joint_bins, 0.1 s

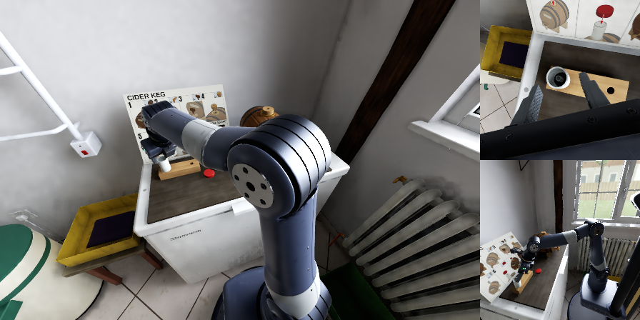R joints -37 24 71 0 55 0, 511 343 123, 41 31 -86, 60 -80 0, 58. Torso joints 322. Base. Head -10 42. Camera 23 140 504, 73 -12 -67, -17 -99 0

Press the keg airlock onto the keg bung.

129 129 128 130 127 126 134 128 128 128 128 128 128
